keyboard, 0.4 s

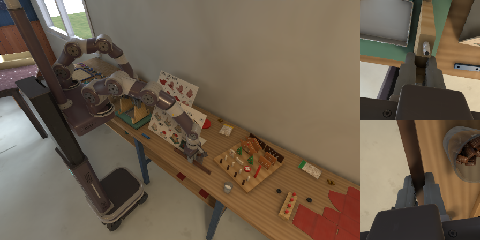R 69 859 648, -1 100 1, 66 0 75, 15. L -314 831 1120, -1 100 0, 76 0 -66, 16. Base. Camera 993, 0 65 76, 100 0 0

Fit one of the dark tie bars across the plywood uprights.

R> x15 L> d2 f8 w2 x15
